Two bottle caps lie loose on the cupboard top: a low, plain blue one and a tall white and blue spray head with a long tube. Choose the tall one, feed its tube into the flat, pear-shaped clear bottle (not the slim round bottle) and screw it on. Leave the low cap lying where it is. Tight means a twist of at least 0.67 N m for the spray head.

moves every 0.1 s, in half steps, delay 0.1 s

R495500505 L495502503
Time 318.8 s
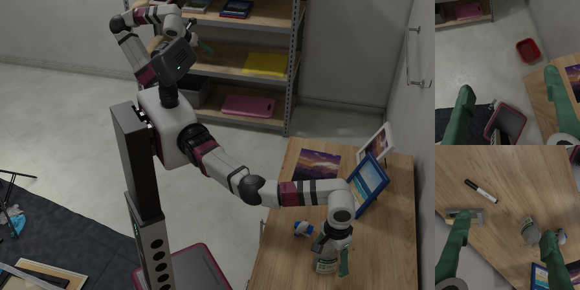C540 R569778448500600500456500590100e515735479 L472737679541580544590473465100e395702678

R495494505 L495496503
R493480503e502486500 L495482503e498472488
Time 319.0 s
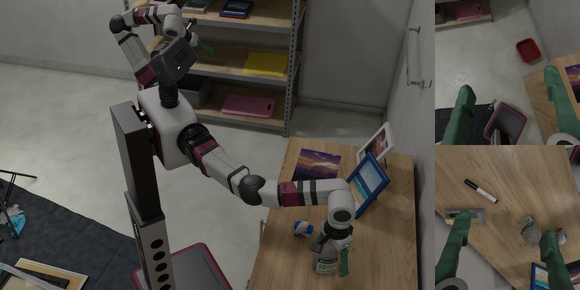C540 R569778449500600500456500590100e515735479 L473737679541580544590473465100e395702678

R493466503e500466500 L495466503e497456491
R493454503e502460500 L495456503e498446488
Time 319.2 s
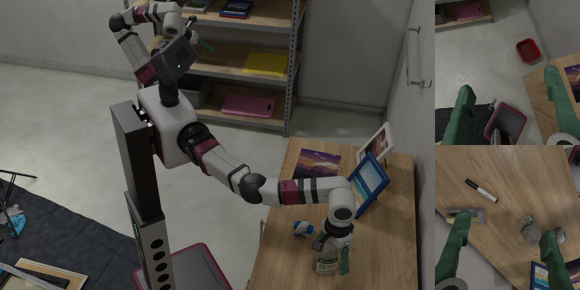C540 R569775448500600500456499590100e515733479 L473734679541580544590473465100e394701678

R493450505e504462501 L493454505e497446483
R495454505e504464501 L495456503e496448485
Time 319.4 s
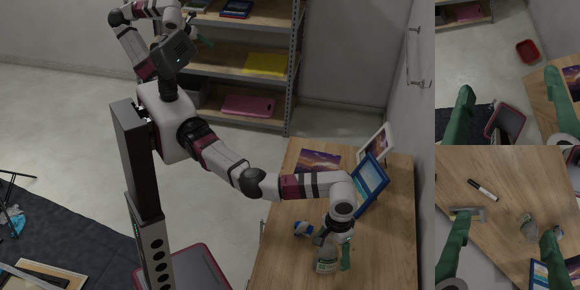C540 R569769448500600500456500590100e515728479 L473729679541579544590473465100e394695678

R495466505e500464498 L497466504e499452492
R495482503e498474498 L497484504e501466496
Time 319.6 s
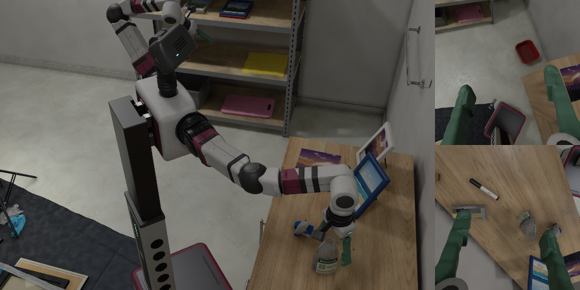C540 R569764449500600500456500590100e515723479 L472724679541579544590473465100e394690677

R495496503e500494498 L495498503e499484492
hold
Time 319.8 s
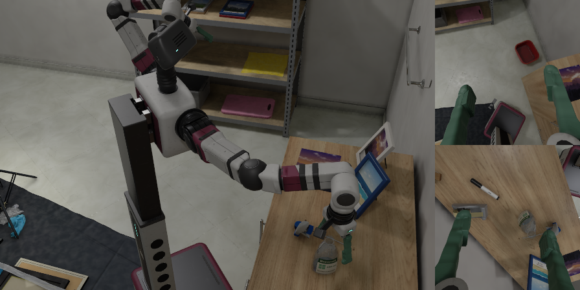C540 R569763448500600500456500590100e515720479 L473723679541580544590473465100e395687678

hold
hold
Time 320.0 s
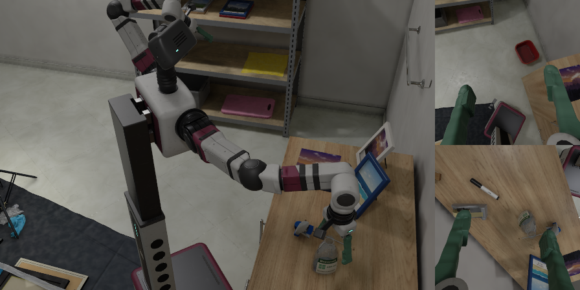C540 R569763448500600500456500590100e515720479 L473723679541580544590473465100e395687678

R495500505500498500500
R502508512498492500500
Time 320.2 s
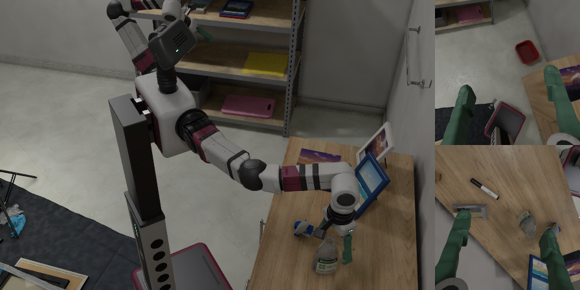C540 R569763448500600500456500590100e515720479 L473723679541580544590473465100e395687678

R510520524494482499500
R522536538490464498500
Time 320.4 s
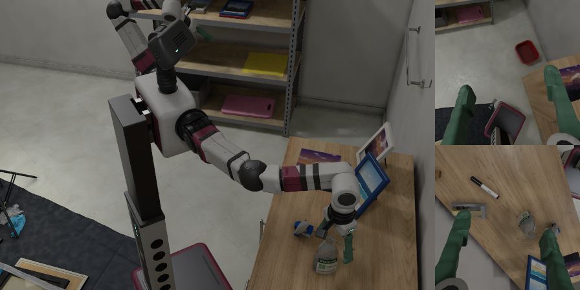C540 R570764450500600499452501588100e515720479 L472722679541579545590473465100e395687678

R529548554488448498500
R532560564484440499500
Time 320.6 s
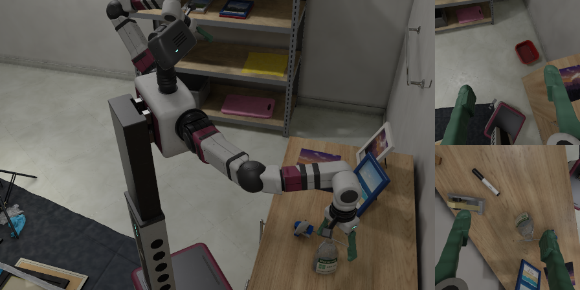C540 R574769454501600495438505578100e514721478 L472722679541579545590473465100e395687678

R528566572482434499500
R520568576480430497500
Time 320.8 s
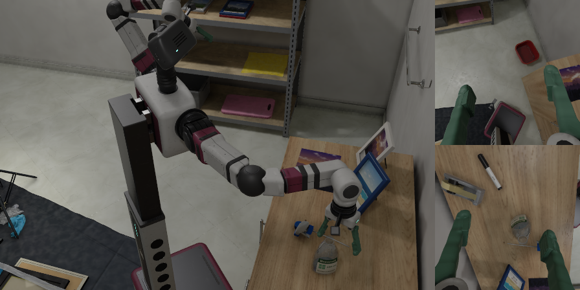C540 R577776462502599488421509560100e514724477 L472723679541580545590473465100e395687678

R511570577479428494460
R501570577479426494460
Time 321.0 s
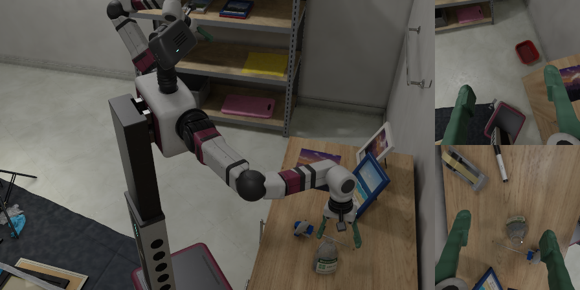C540 R580784470508598481408514536100e513728477 L473723679541580545590473465100e394687678

R491568578477426494460
R483568578475426492500
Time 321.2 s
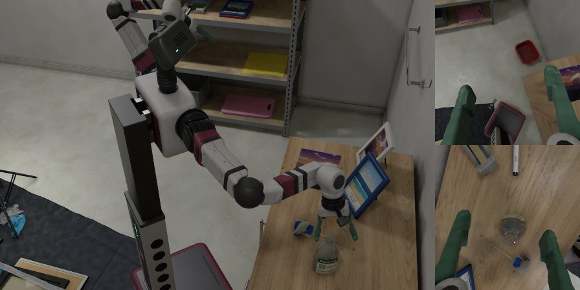C540 R580792478516596476402518506099e511734475 L473723679541580545590473465100e395687678

R477566577473426489460
R471560574472430485465
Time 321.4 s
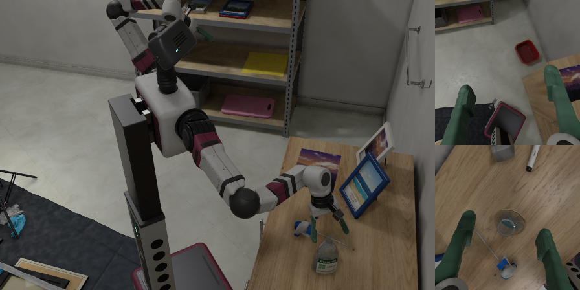C540 R578800487526592473405520476085e508744475 L473722679541580545590473465100e394687678

R468554572473436481500
R464546569471444477500
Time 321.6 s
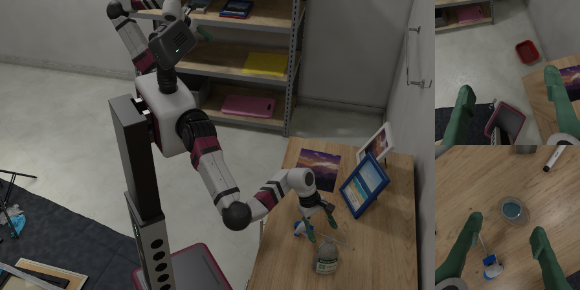C540 R574806495540587472416522450067e502760477 L473722679541580545590473465100e394687678

R460540568471450477500
R455534572469456479500
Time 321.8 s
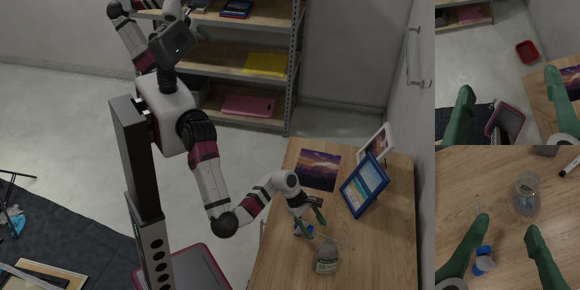C540 R570811503553580473431523431054e493778485 L473722679541580545590473465100e395687678

R453530573467460478500
R455526576467462480500
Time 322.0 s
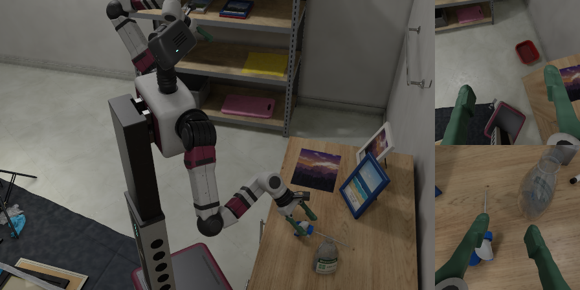C540 R565814511564572474445519419054e481793499 L473722679541580545590473465100e395687678

R455522574464466484500
R464516559469474489500
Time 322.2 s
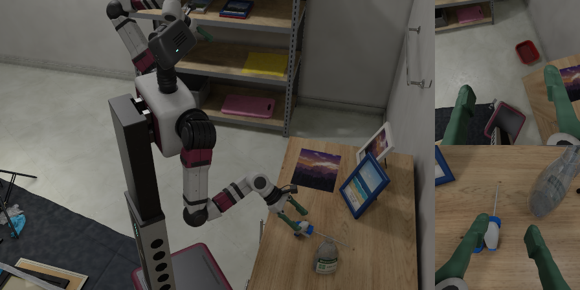C540 R561817519572564474458511410054e468801515 L473723679541580545590473465100e394687678

R475508538479482492500
R487506514490490496500
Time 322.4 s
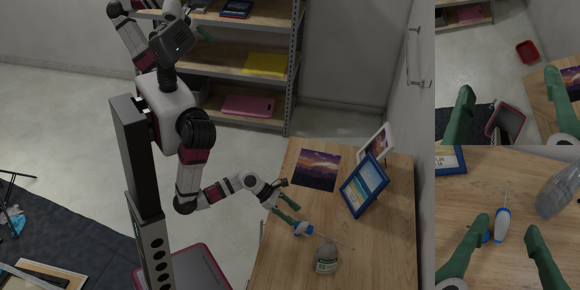C540 R557818525577558473466502406054e458802529 L472723680541580544590473465100e394686677

R494504499
hold
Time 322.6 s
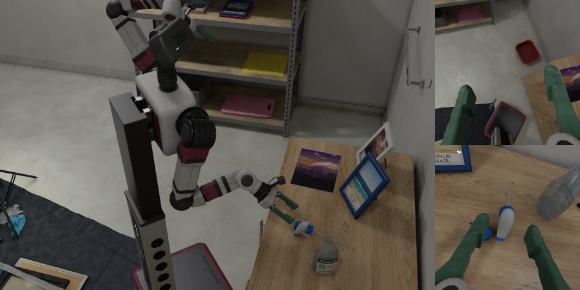C540 R556818527578557474469499405054e455802533 L472723680541580544590473465100e394686676

hold
hold
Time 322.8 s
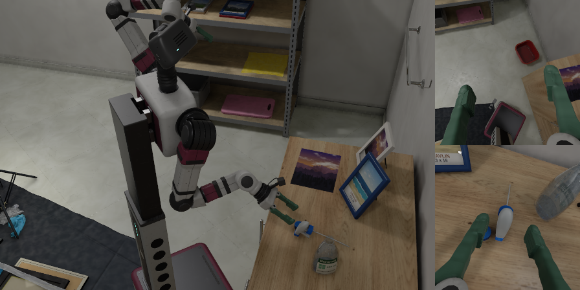C540 R556819526578557474469500405054e455802533 L472722679541579545590473465100e394686677

hold
R497500504
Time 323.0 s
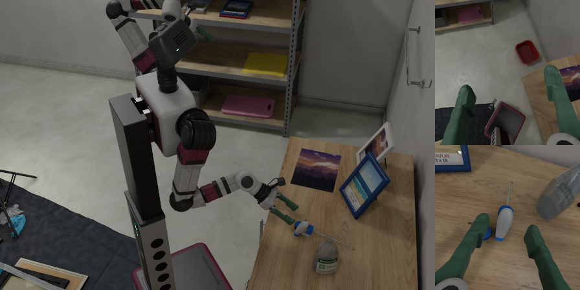C540 R556818526578557474469500405054e455802533 L472723679541580545590473465100e394686677

R495500503
hold
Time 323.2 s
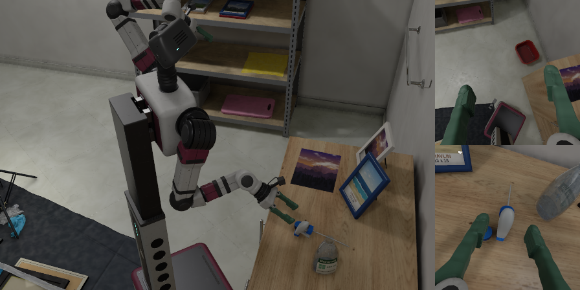C540 R556818527578557474469500405054e455802533 L472723680541580544590473465100e394686677

hold
R498500500
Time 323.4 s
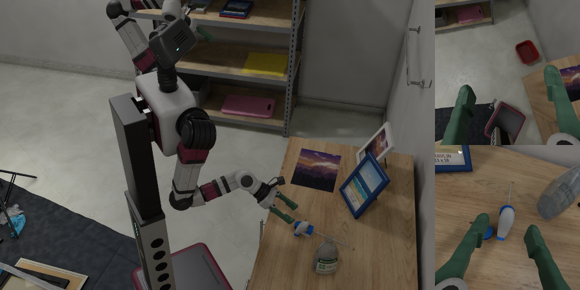C540 R556818527578557474469500405054e454802534 L472723679541580544590473465100e394686677

hold
R500502500498500498500
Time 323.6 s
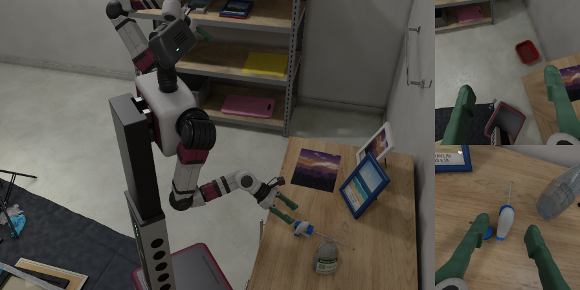C540 R556818527578557474469500405054e454802534 L472723679541580544590473465100e394686677

R504506499497500495500
R509514495498500489500
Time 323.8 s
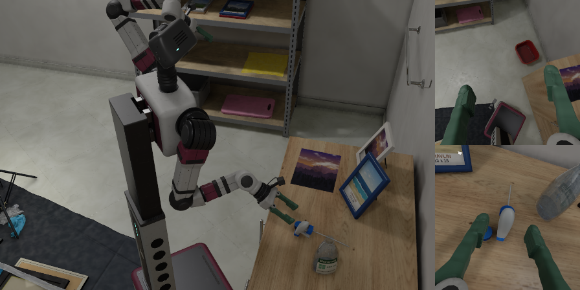C540 R556819527579556474469499405054e454802534 L472723679541580544590473465100e394686677

R518526491495502483500
R527536486492502476500
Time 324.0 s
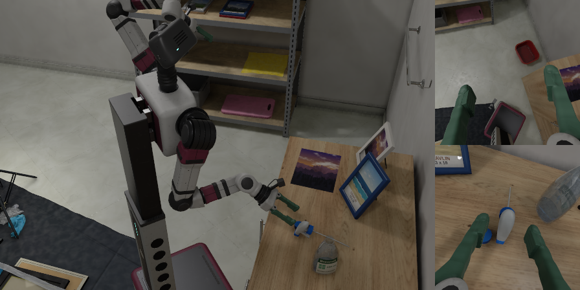C540 R558821526581552473468500405054e454802533 L472723680541580544590473465100e394686677

R535542486491500472500
R539546486491498472500
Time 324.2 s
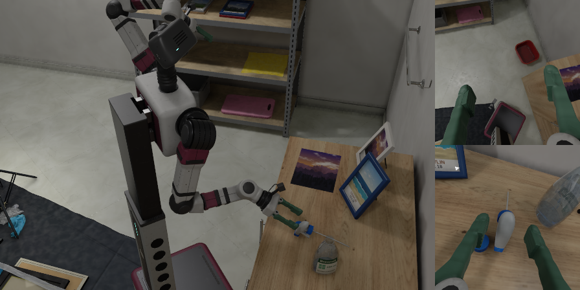C540 R562825524585543470467499406054e455801530 L472723679541580544590473465100e394686677

R541538487494498477500
R539528486497498481500
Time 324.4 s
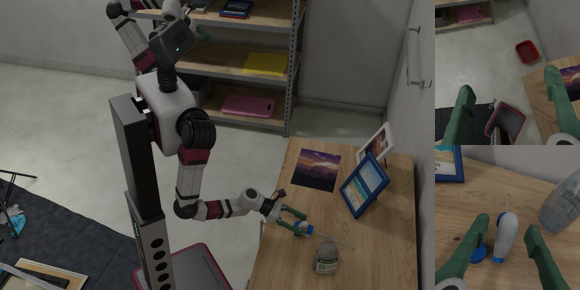C540 R566830523589533469468499405054e459802524 L472723679541580544590473465100e394686677

R530518489498498488500
R520508491
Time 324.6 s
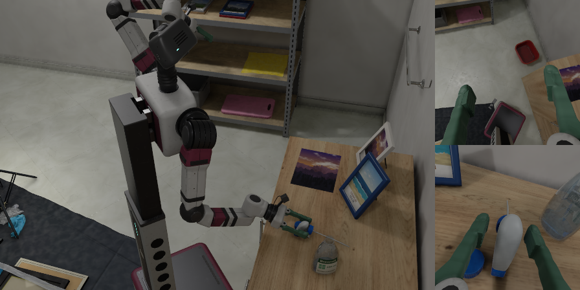C540 R571833521591527469468499405054e465802520 L473723679541580544590473465100e394686677

R509502495500500498500
hold
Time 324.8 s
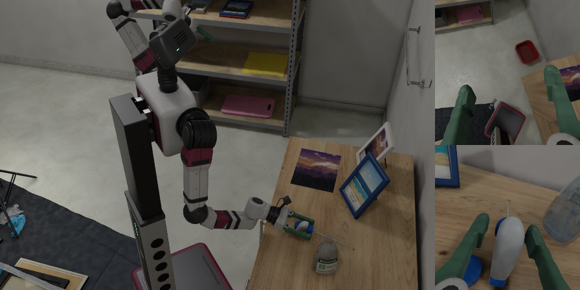C540 R573834521592525469468500405054e468802519 L473723679541580544590473465100e394686677

hold
R496500499500500500460
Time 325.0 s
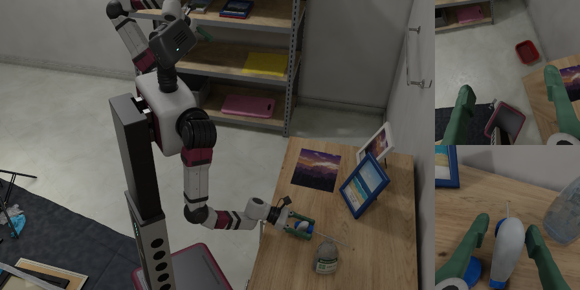C540 R573834521592525469468500405054e468802518 L472723679541580544590473465100e394686677

R498500500500500500460
R498500500500500500460
hold
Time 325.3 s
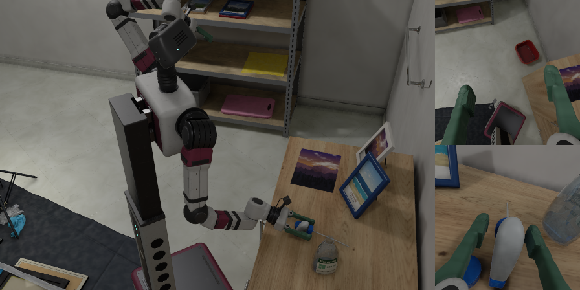C540 R573834521592525469468500405054e468802518 L472723679541580544590473465100e394686677

R498498502500500500460
R498498502500500500460
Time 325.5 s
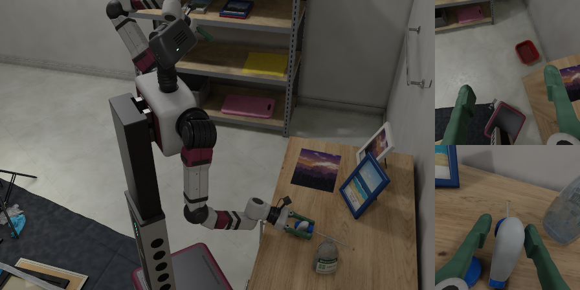C540 R573834521592525469468500405043e468802518 L473723679541580544590473465100e394686677

R498500500500500500466
hold
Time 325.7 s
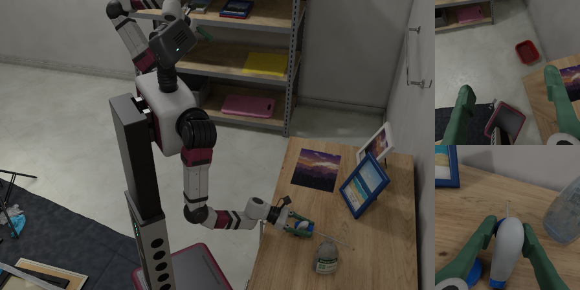C540 R573834521592525469468500405033e468802519 L472723679541580544590473465100e394686677

hold
hold
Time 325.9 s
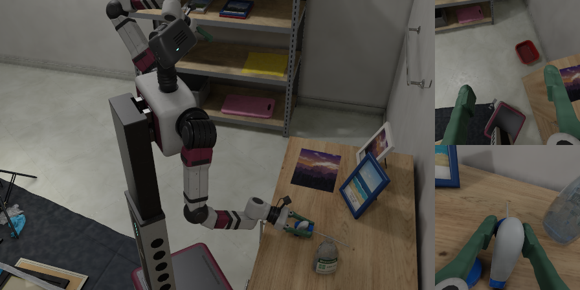C540 R573834521592525469468500405032e468802518 L472723679541580544590473465100e394686677

hold
hold
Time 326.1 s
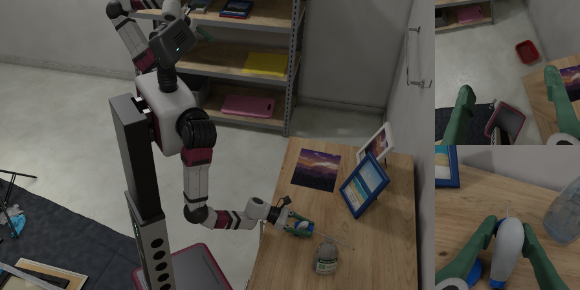C540 R573834521592525469468500405032e468802518 L472723679541580544590473465100e394686677

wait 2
R498500498
R499502496
hold
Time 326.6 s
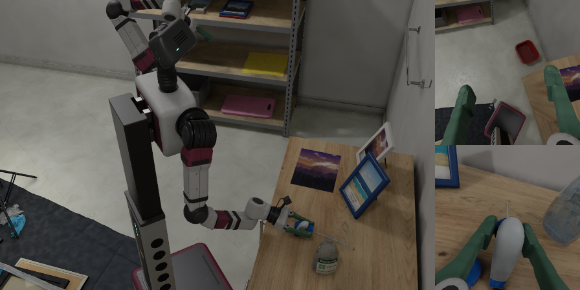C540 R573834521592525469468500405032e468802518 L472723679541580544590473465100e394686677

hold
R498490500504502503500
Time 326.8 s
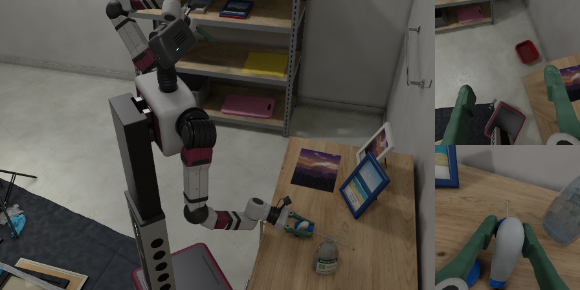C540 R573834520592525469468500405032e468802518 L472723679541580544590473465100e394686677

R499476496509504508500
R508460489512504512500
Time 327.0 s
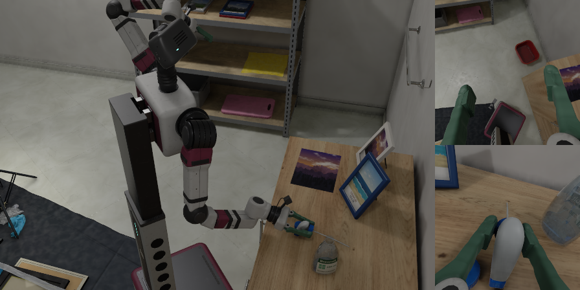C540 R573832520591528469468501405032e468802518 L472723679541580544590473465100e394686677

R517448481513506516500
R529442472512504522500
